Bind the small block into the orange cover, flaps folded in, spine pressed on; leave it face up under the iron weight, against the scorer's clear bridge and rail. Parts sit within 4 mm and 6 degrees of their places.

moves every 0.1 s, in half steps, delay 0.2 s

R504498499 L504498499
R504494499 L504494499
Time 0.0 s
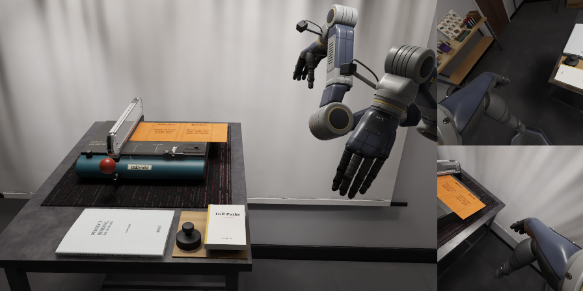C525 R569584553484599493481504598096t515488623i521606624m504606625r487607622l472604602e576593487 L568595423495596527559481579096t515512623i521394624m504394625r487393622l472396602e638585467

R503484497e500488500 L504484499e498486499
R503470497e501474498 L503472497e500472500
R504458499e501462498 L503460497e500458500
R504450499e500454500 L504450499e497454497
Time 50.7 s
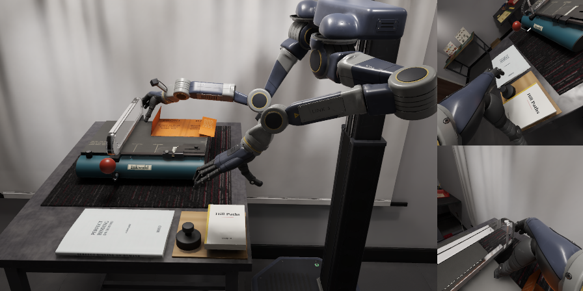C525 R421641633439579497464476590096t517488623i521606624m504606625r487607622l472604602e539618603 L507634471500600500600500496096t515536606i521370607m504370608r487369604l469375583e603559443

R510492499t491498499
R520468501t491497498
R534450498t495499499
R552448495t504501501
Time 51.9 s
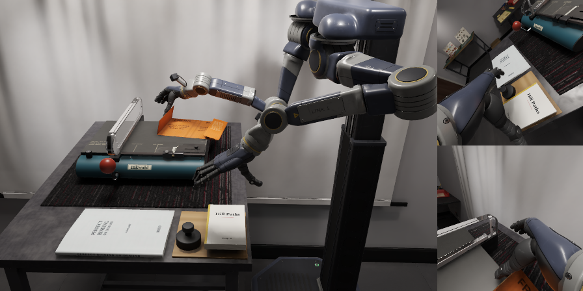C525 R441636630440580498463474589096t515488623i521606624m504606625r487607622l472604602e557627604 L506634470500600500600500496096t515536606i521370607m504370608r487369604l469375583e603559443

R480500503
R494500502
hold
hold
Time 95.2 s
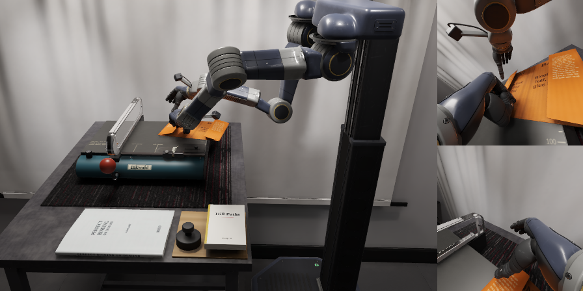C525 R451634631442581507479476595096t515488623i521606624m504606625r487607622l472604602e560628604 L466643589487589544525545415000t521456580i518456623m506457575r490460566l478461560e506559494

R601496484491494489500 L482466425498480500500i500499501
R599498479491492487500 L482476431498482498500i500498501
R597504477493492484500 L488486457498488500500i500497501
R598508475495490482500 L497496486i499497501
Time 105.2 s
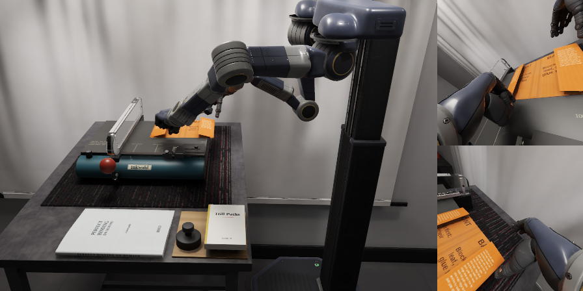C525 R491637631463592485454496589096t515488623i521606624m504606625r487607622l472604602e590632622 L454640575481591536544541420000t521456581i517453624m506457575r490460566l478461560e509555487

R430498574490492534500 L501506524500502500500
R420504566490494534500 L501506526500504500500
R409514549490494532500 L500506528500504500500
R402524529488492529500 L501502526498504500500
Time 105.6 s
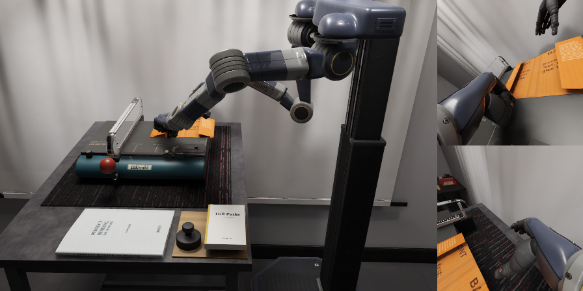C525 R475635647445580476449491586096t515488623i521606624m504606625r487607622l472604602e584633616 L453644579481591536544541420000t521456581i517453624m506457575r490460566l478461560e507560491

R403532515488492527500 L501488516
R410538503489494525500e433488488 L502472504
R436552492491498520500 L504474498i500499500
R469560486495500514500
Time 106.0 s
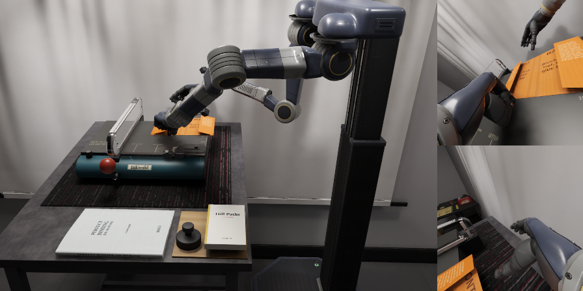C525 R453639654432564465446487583096t515488623i521606624m504606625r487607622l472604602e568631612 L452643584482592536542540418000t521456581i517453624m506457575r490460566l478461560e506558496

R492542492498502508500
R500516496
hold
hold
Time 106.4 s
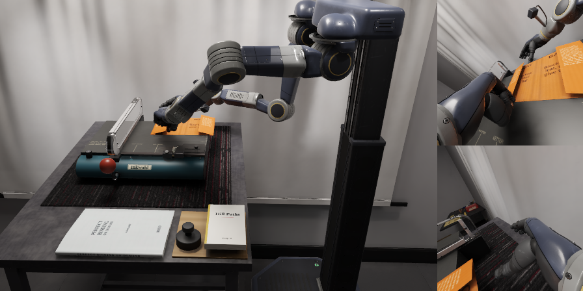C525 R443650652426555462446485583096t515488623i521606624m504606625r487607622l472604602e564630612 L453640584482592536542540418000t521456581i517452624m506457575r490460566l478461560e506556495

hold
R502500498
R502498496
hold
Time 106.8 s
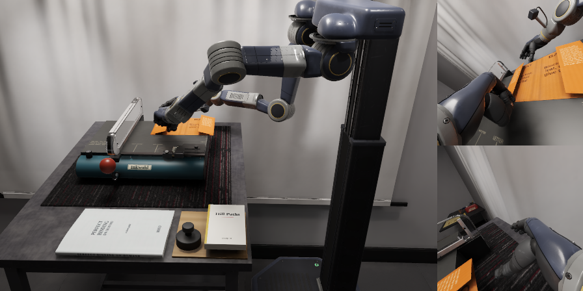C525 R443650652425554462447485583096t515488623i521606624m504606625r487607622l472604602e564630612 L453640584482592536542540418000t521456581i517452624m506457575r490460566l478461560e506556495

hold
hold
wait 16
L504470492
L507446480500498500500
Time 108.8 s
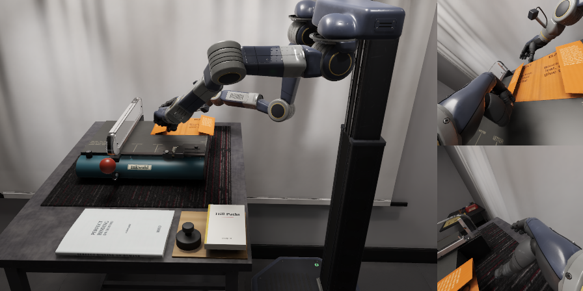C525 R443650652425554462447485583096t515488623i521606624m504606625r487607622l472604602e564630612 L453640584482592536542540418000t521456581i517452624m506457575r490460566l478461560e506556495

L520444461500490500500
L535454444498484498500
L544462432498480498500
L548466431498480498500
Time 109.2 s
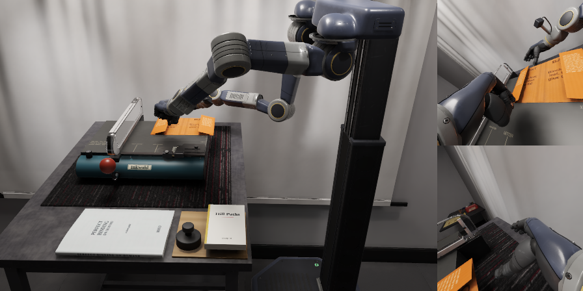C525 R443650652425554462447486583096t515488623i521606624m504606625r487607622l472604602e564630612 L455631578480592534546540420000t521456581i517452624m506457575r490460566l478461560e509550488

L543472438498482498500
R502500500 L535476452498486498500
L520486473498492498500e528516467
Le509506490
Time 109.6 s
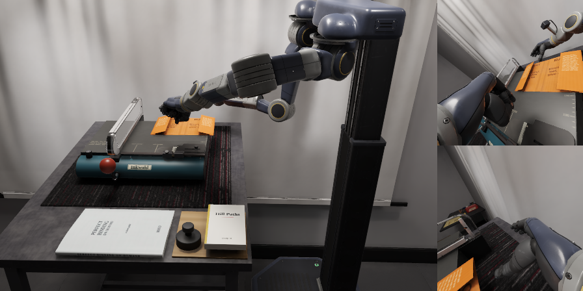C525 R443650652425554462447485583096t515488623i521606624m504606625r487607622l472604602e564630612 L464623563476592530557538428000t521456581i517452624m506457575r490460566l478461560e521556466

hold
hold
hold
hold
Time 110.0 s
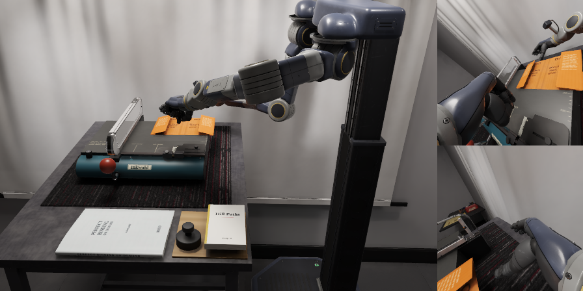C525 R443650652425554462447485583096t515488623i521606624m504606625r487607622l472604602e564630612 L465622561476593529559537428000t521456581i517452624m506457575r490460566l478461560e525559461

L506500500
hold
hold
hold
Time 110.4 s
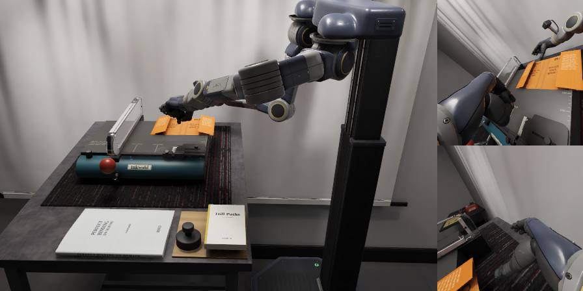C525 R443650652425554462447485583096t515488623i521606624m504606625r487607622l472604602e564630612 L466623561477593529559537428000t521456581i517452624m506457575r490460566l478461560e525559461

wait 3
L504498502500500502500
L506496504
L506494506500498504500
L504492506500496506500e510542493
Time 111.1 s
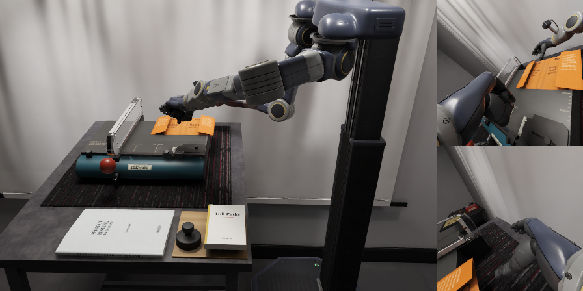C525 R443650652425554462447485583096t515488623i521606624m504606625r487607622l472604602e564630612 L466623561476593529559537428000t521456581i517452624m506457575r490460566l478461560e526560461

L502488504502496506500e514550493
L502484502502496508500e518558495
L498480498499494510500e522566497
L495474490499490510500e528574500
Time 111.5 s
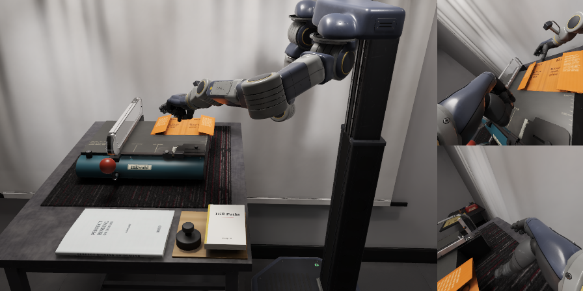C525 R443650652425554462447485583096t515488623i521606624m504606625r487607622l472604602e564630612 L466621563472592529559540430000t521456581i517452624m506457575r490460566l478461560e528568460

L491470479499486510500e534580504
L486468465497482512500e540584508
L483468451497478512500e547586515
L484470435498474508500e553588523
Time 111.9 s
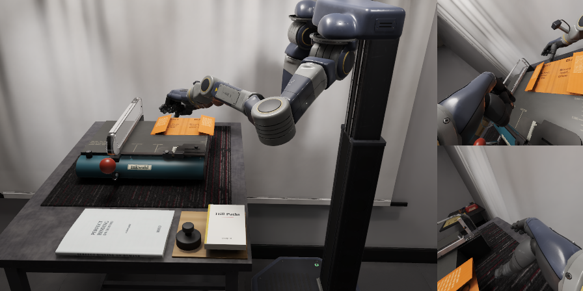C525 R443650652425554462447485583096t515488623i521606624m504606625r487607622l472604602e564630612 L464615560464589526561544434000t521456581i517452624m506457575r490460566l478461560e534584459

L485476417496468506500e556588531
L489482401496464502500e558584539
L498492390494462498500e559578547
L511504378494460494500e559572555
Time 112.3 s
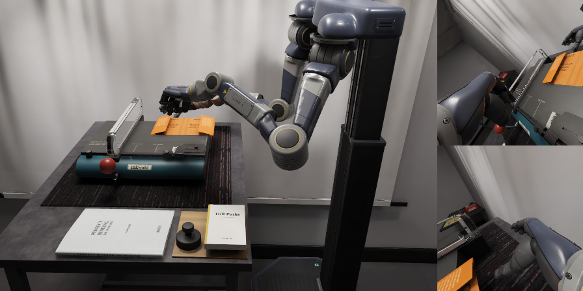C525 R443650652425554462447485583096t515488623i521606624m504606625r487607622l472604602e564630612 L459609545454587516570547446000t521456581i517452624m506457575r490460566l478461560e546603464

L525518367495460488500e561566559
L542532354493462480500e557556561
L558542351496466472500e551544561
L574550362500472470500e545534557
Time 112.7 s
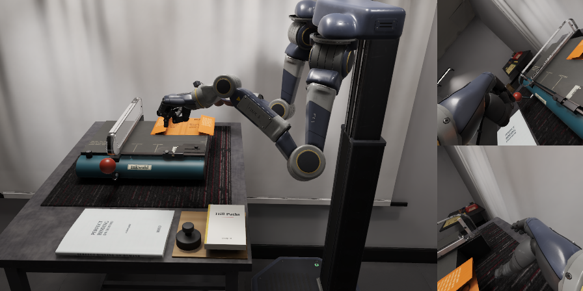C525 R443650652425554462447485583096t515488623i521606624m504606625r487607622l472604602e564630612 L461610518456590499585542468000t521456581i517452624m506457575r490460566l478461560e560620476

L587552383502480470500e539526552
L591550407504486472500e531520550
L590546429505490474500e526516545
L585544447507492478500e520512541
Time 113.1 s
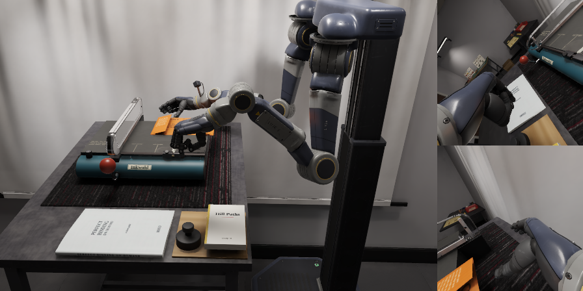C525 R443650652425554462447485583096t515488623i521606624m504606625r487607622l472604602e564630612 L478621487477597491597522487000t521456581i517452624m506457575r490460566l478461560e572628490

L576538460507494480500e514510535
L566530474507496484500
L553520483507498488500
L537514490504498492500
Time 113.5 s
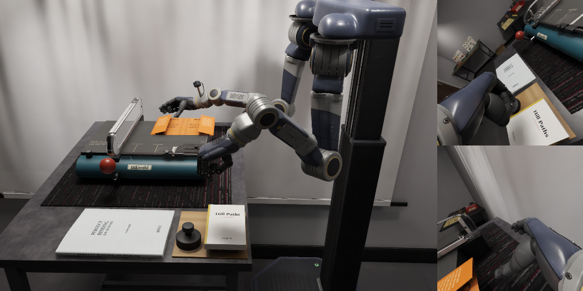C525 R443650652425554462447485583096t515488623i521606624m504606625r487607622l472604602e564630612 L497631475494600496600506495000t521456581i517452624m506457575r490460566l478461560e577632500

L520508495502500496500
hold
hold
L502498502
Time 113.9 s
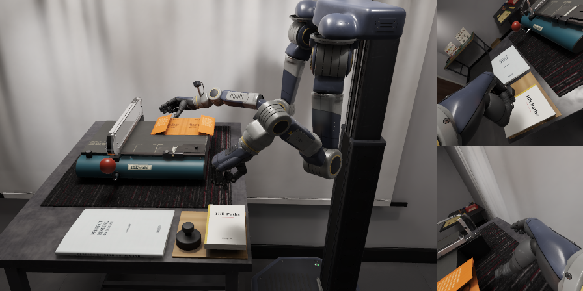C525 R443650652425554462447485583096t515488623i521606624m504606625r487607622l472604602e564630612 L506635472500600500600500496000t521456581i517452624m506457575r490460566l478461560e578632504

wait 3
Li500501500
Lt498501513i498484504m499498507r500500502
Lt496518535i498455502m498482528r499497518l500501509
Lt496547540i501431489m497446540r497466546l497488535
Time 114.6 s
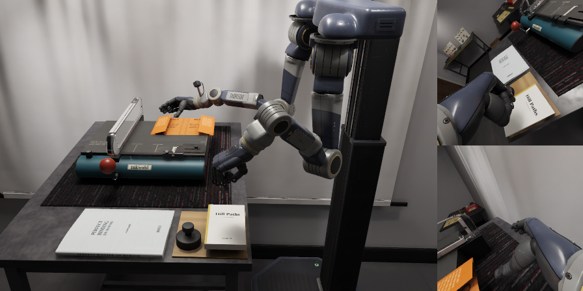C525 R443650652425554462447485583096t515488623i521606624m504606625r487607622l472604602e564630612 L506635472500600500600500496000t521456581i517452624m506457575r490460566l478461560e578632504

Lt494572517i504439481m498424526r496429543l494450544
Lt498564493i503461481m500431504r498414517l491420519
Lt498536486i504484490r500440493l494428490
Lt500513489i503494495l498460478
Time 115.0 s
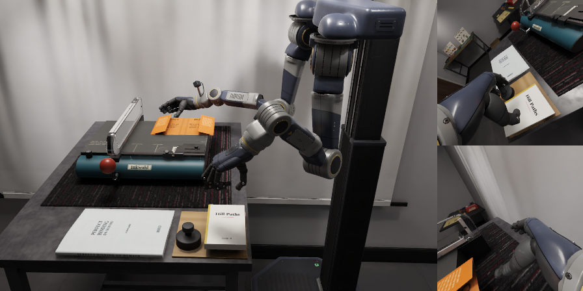C525 R443650652425554462447485583096t515488623i521606624m504606625r487607622l472604602e564630612 L506635472500600500600500496085t516498623i517387619m503409616r487430612l475449596e578632504

Lt500504495m500496498r501493495
Ll500496495
Lt500501499
hold
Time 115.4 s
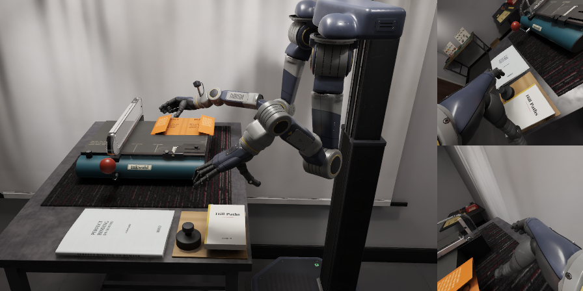C525 R443650652425554462447485583096t515488623i521606624m504606625r487607622l472604602e564630612 L506635472500600500600500496096t515536607i521371607m504370608r487371605l469377585e578632504

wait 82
L502526500t500498502i500502502m500503502r500502502l501502502
L502556500500500502500i500501501m500501501r500506505l501503503
L502574502502498504500t500492505i500504503m500503501
L502578502t500495505i500506506m500507506r500505505l501505505
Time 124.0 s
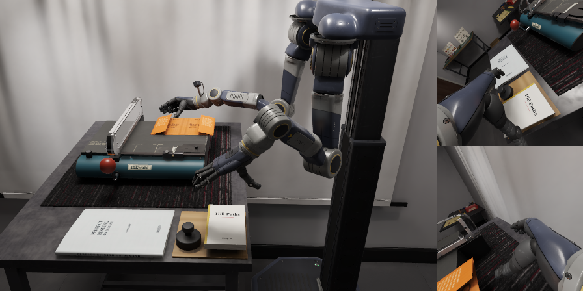C525 R443650652425554462447485583096t515488623i521606624m504606625r487607622l472604602e564630612 L506639472500600500600500496096t515536607i521372608m504371609r488371605l471379588e579632506

L502570502500500502500t500490508i500510509m500511509r500504504
L502558500t500495505i499500500m499500500r500502502l500498498
L502546500498500502500t500491505i500505502m500502500r500504503l500500499
L502536500t500501499i500504503m500504503r500505503l500501501
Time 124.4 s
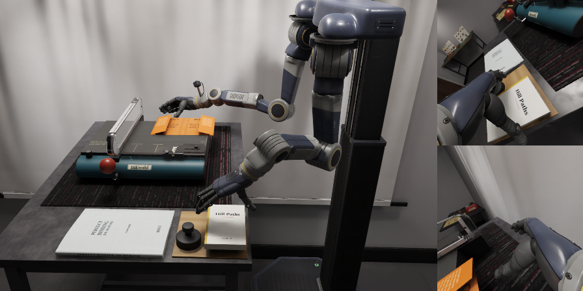C525 R443650652425554462447485583096t515488623i521606624m504606625r487607622l472604602e564630612 L505655473498600501600502497096t515527614i521379615m504379616r488377612l472385594e582633517

L502520502t500501499i500504503m500503504r500504503
Lt500501499i500503502m500503503
Lt500494503i500504502m500501500
Lt500486505i500507503m500504500r500504503l500503503
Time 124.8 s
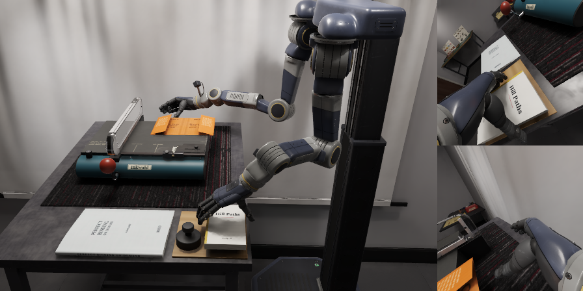C525 R443650652425554462447485583096t515488623i521606624m504606625r487607622l472604602e564630612 L505662473497600500600503497096t515525616i521382617m504380617r488382615l472386595e583632522

Lt500499502i500505504m500507505r500508505l500507505
Lt500494505i500509506m500510507r500513506l500511508
Li500508505m500509507r500513504l500510507
Lt500494503i500511504m500512503r500507502l500508505
